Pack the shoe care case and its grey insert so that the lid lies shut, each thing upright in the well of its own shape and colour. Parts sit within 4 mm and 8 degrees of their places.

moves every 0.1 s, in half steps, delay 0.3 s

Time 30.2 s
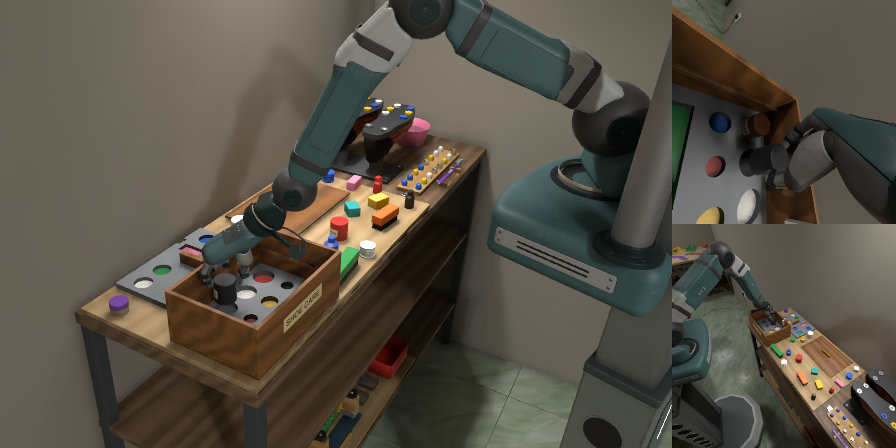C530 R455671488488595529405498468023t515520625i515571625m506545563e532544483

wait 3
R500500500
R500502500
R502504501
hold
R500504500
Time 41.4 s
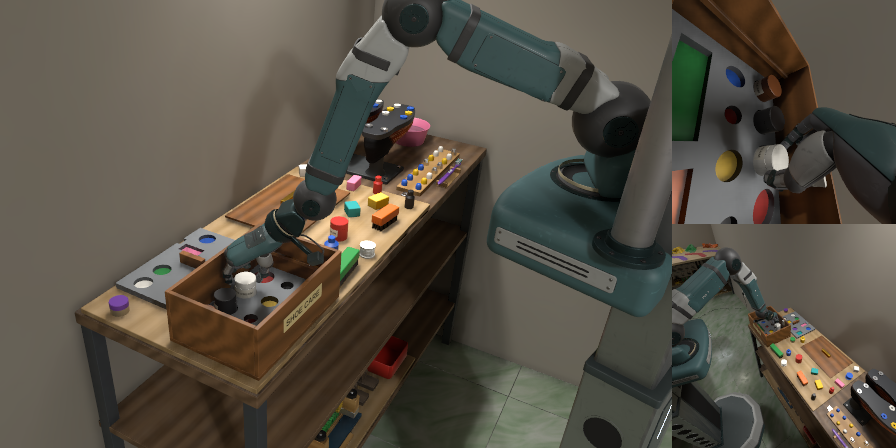C530 R463678501487593535404497471024t515519624i515571626m507545563e531547490

R505430504t500497500i500505500m500500506
R512426517500504500500t500501500m500500506
R523430532500508500500m500500506
R537442553500512500500
R550458573502514501500
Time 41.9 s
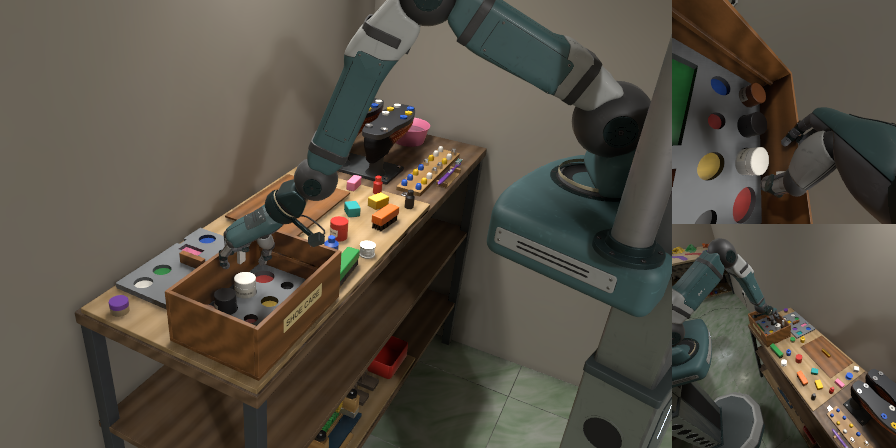C530 R463666502487593535404497471037t515511624i515582626m507544568e536538489

R559474587503518500500
R566484595501520498500
R570492600501522498500
R572500604503524500500
R573504605503524500500
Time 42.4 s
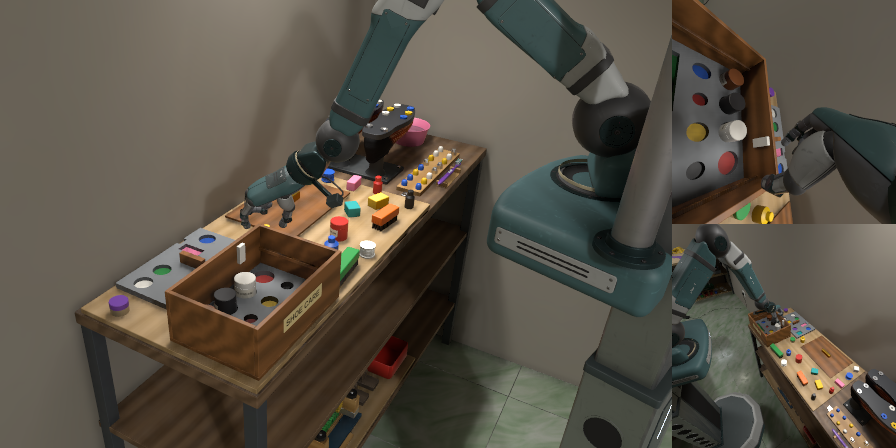C530 R472653514489592536402496480035t515513624i515581626m507544574e546526495

R575510607503524500500
R575518607503524500500
R572530604503524500500
R565544594501522498500
R555558579501518498500
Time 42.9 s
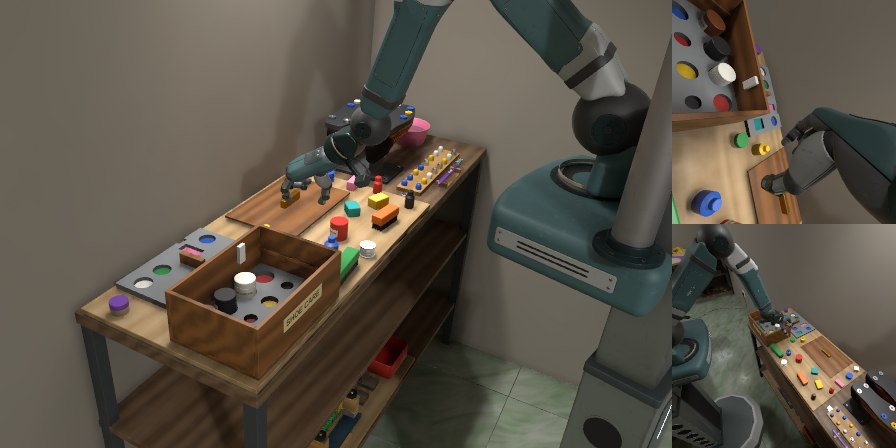C530 R492653542498592539400497502035t515513624i515581626m507544574e553523508

R541564556501514498500
R525564536
R514552518502504501500
R505536506
R502516501500500500500
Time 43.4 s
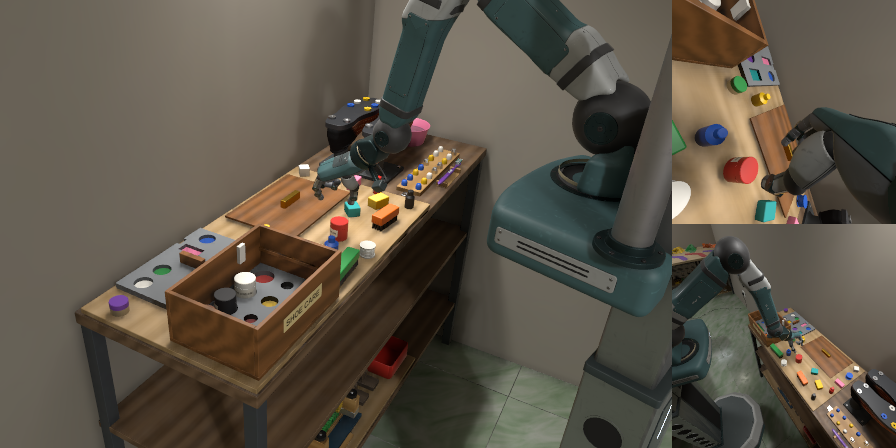C530 R507665563506592540402498520035t515513624i515581626m507544574e554532522

R502506501
hold
R500500500
hold
hold
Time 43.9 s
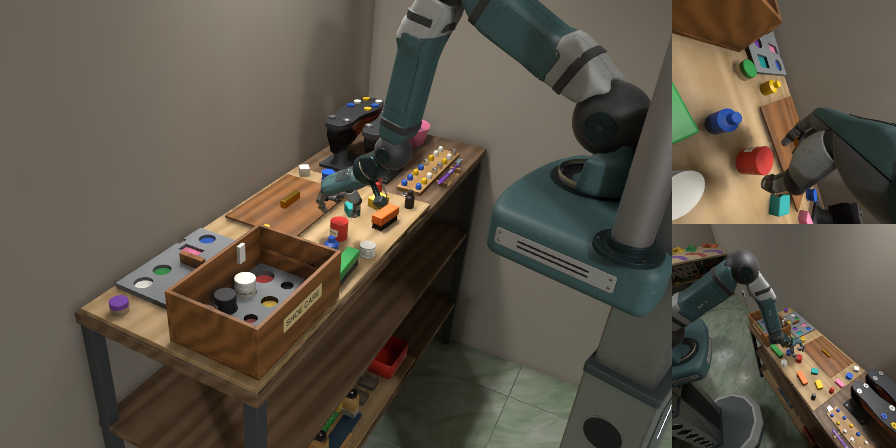C530 R509673565507591540402498522035t515513624i515581626m507544574e552539526

R500514500
R500530500
R500536500
R500528500
R501516498
hold
R500500500
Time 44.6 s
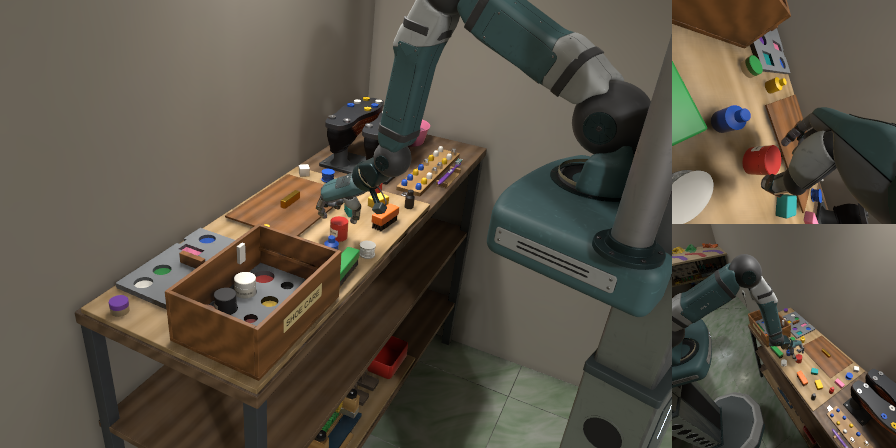C530 R508678565507591540402498522035t515513624i515581626m507544574e550543528

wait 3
Rt500505500i500495500
hold
Ri500494500
Rt500504500i500493500
Rt500504500i500493500
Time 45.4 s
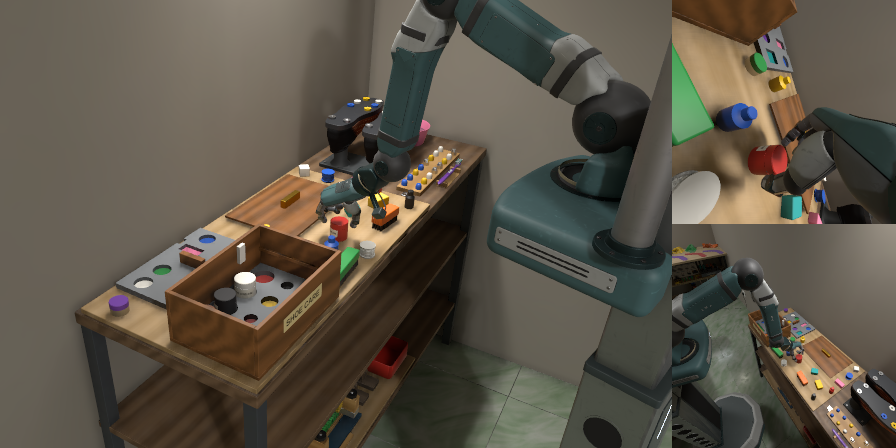C530 R508680565507591540402498522035t515513624i515581626m507544574e549545528

Rt500504500i500492500
Rt500502500i500495499
Rt500508498i501490497m500500498
Rt501515497i502485496m500500497
Rt501517496i502485496
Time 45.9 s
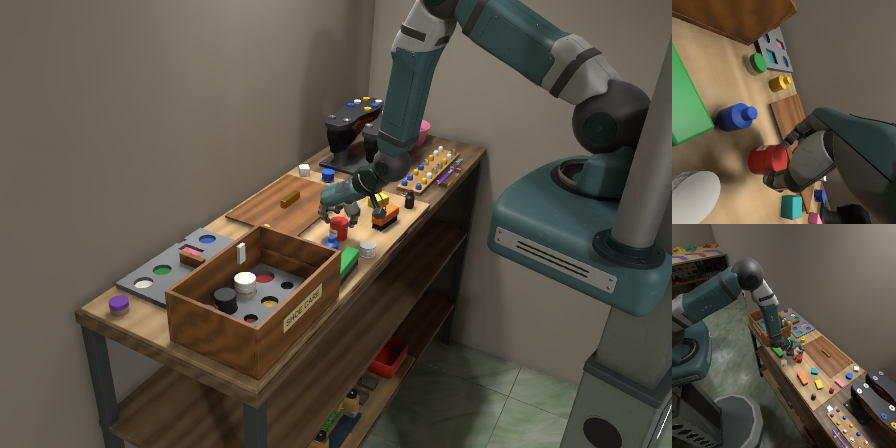C530 R508680565507591540402498522025t515518625i515572626m507544574e549545528

R500488500t501518496i502485496m500500497
R500468500i502484496m500500497
R496440495500498500500t501517497m500500497
R491412488500496500500t501516497m500500497
R482396474502492501500
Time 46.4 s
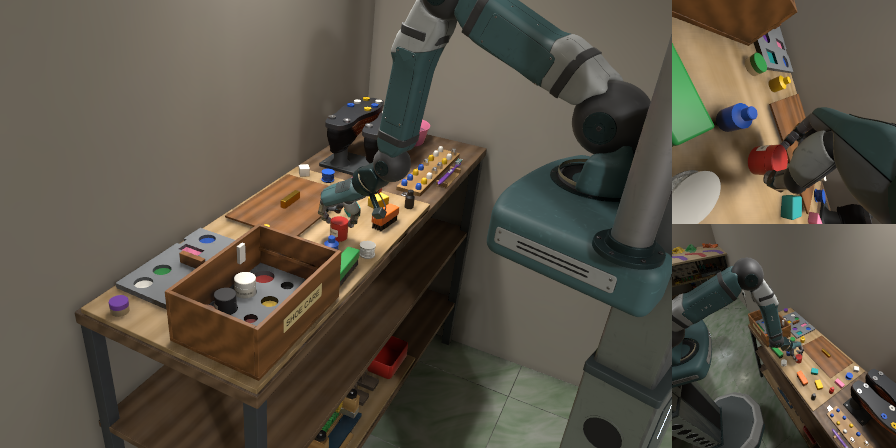C530 R508679565507591540402498522023t515519624i515570625m507544571e550545528

R471394458503488500500m500500497
R457408440503482500500
R445428423503478500500m500500497
R435450411503474502500
R431472403503472502500
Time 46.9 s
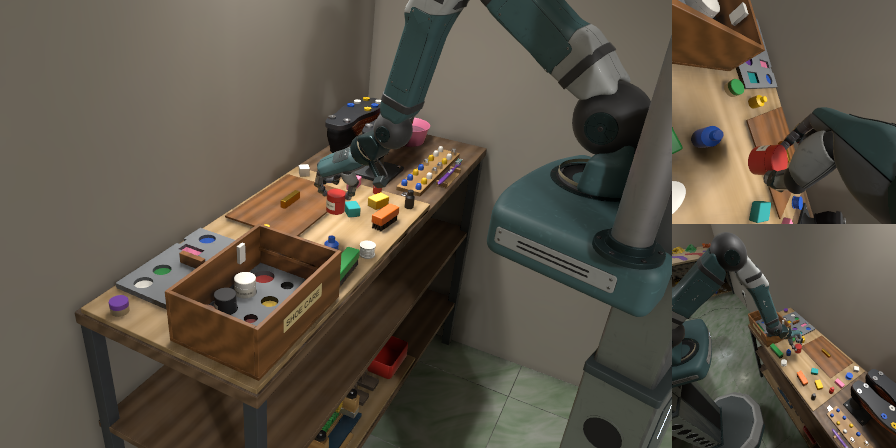C530 R505657560504591541401497516023t515519624i515570625m507544567e556526518

R427490400503470502500t501517497m500501499
R426500399504470501500
R429508401503472502500
R434516405503474502500
R444532418503478502500
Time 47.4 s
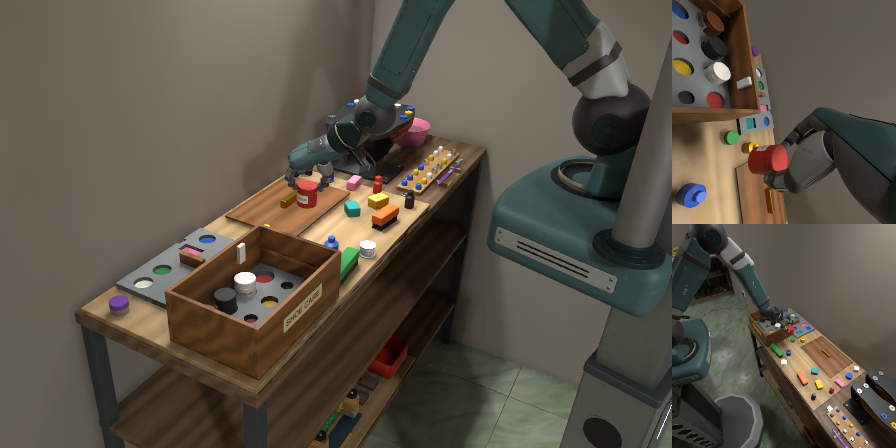C530 R488646538493589544400496493023t515519624i515570625m507544564e556519504

R454550435500484503500
R470566457500490503500
R486572479
R498574493
R500570497
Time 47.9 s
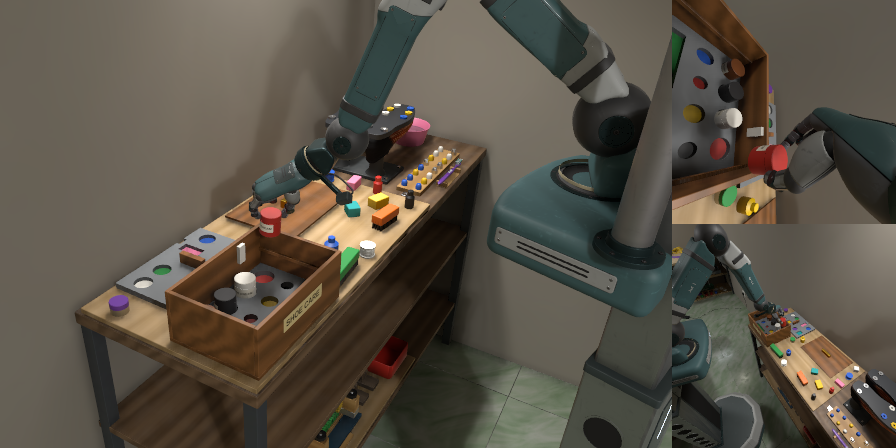C530 R474651518483588545404495473024t515519624i515570625m507545563e545526495

R501560498
R501544498
R501526498
hold
hold
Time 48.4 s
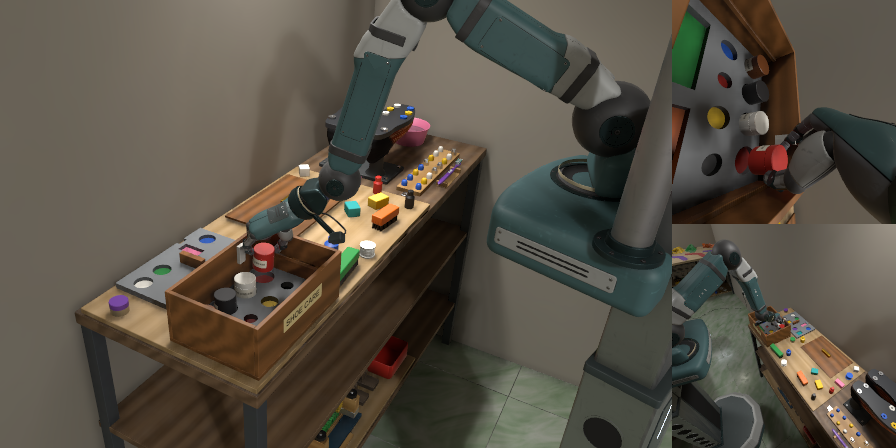C530 R471669514481588544405495470024t515519624i515570625m507545563e535541496

hold
R502500501
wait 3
R500500500502498501500
R500502500505496504500
R503504500506496505500
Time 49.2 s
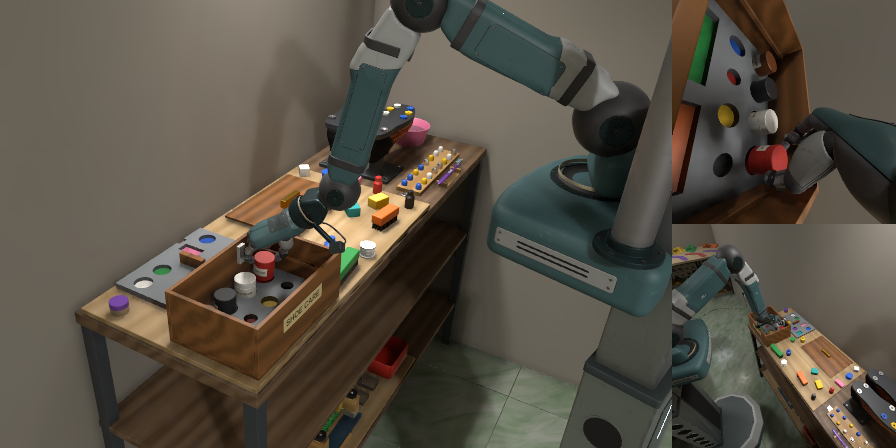C530 R471674514481588544405494470024t515519624i515570625m507545563e534544496

R502504501
R500504500
R500504500
R501504498
R501506498
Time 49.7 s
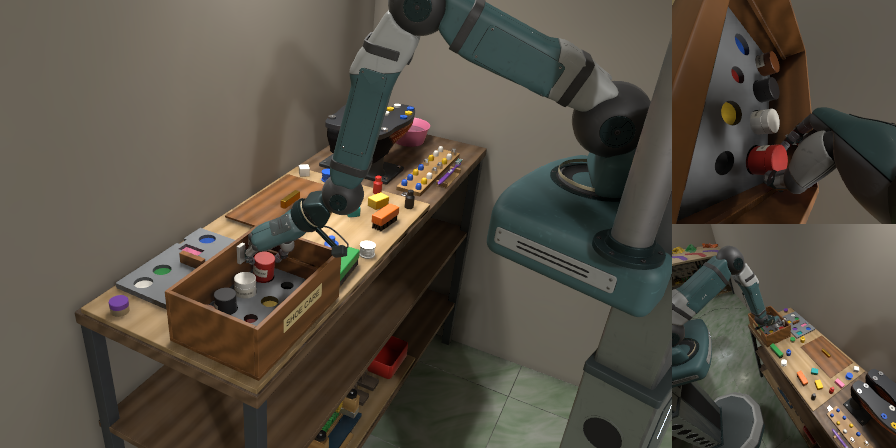C530 R471674514478586547406493468024t515519624i515570625m507545563e533545496

R501510498
R500512500
R500510500
R499510502
hold
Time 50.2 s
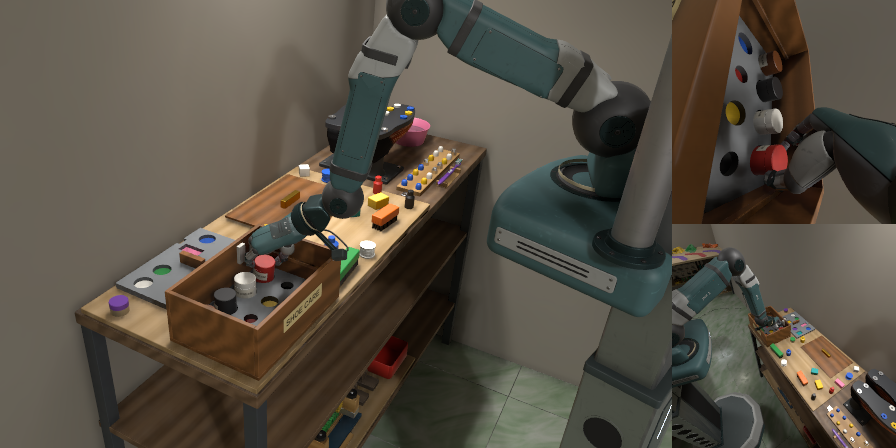C530 R471677514478586546406493468024t515519624i515570625m507545563e533546496

hold
Rt502516497i502485496
Rt501508499i501493499
Rt500499500i500501500
R500498500t500497500i500502500
R500492500t500495500i500504500
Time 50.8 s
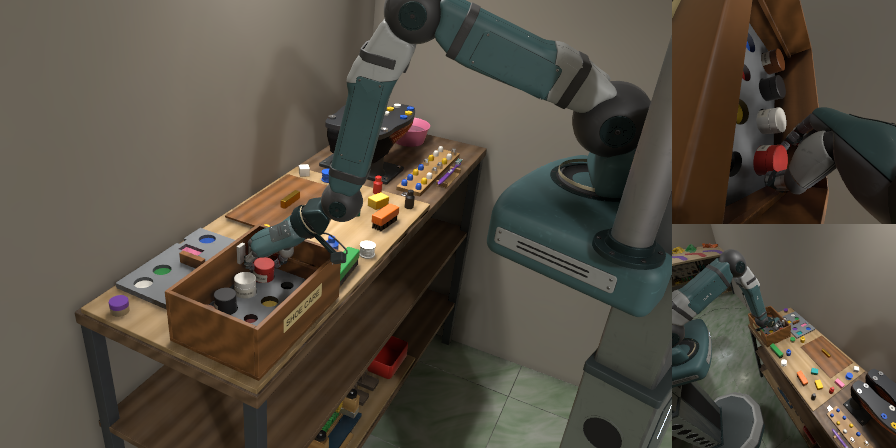C530 R471678514478586547406493468024t514519624i514570625m507545563e532548497

R502474501
R503452502t500498500
R506430505498502499500t501501500i501503500m500499504
R510416510496508499500m500500506
R520410523488516499500m500500506
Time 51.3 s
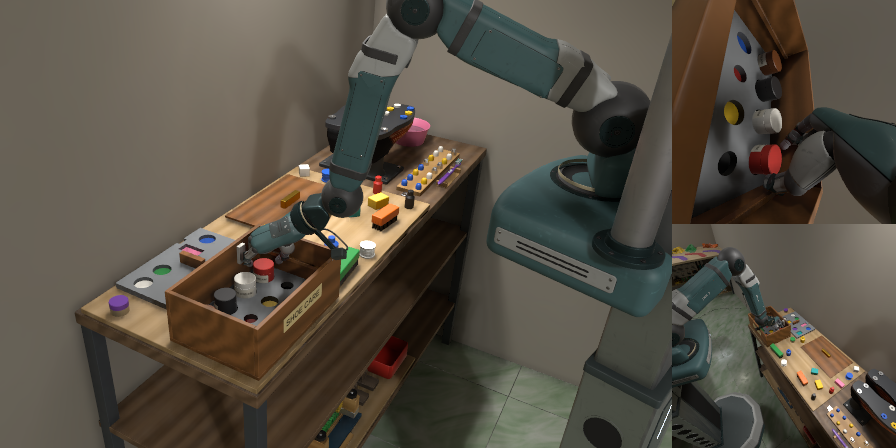C530 R471676514478586547406493468030t514515624i514574625m507545563e533546497

R532410534484524498500t501501500i500501500m500500506
R547426548477532498500m500499505
R557446561471542498500
R564472568468550499500m499500502
R567492573467552500500
